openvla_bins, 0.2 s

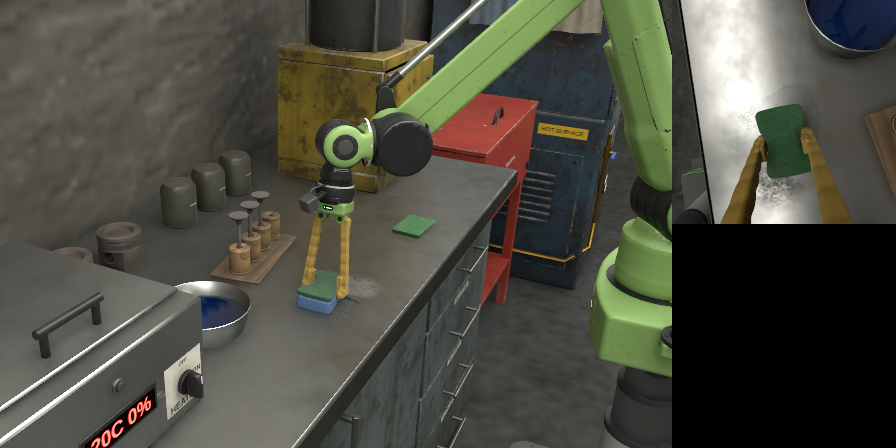R -19 110 1282, -10 96 25, -91 -19 36, 48. Camera 641, 3 -92 -40

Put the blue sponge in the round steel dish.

140 130 124 128 128 128 125
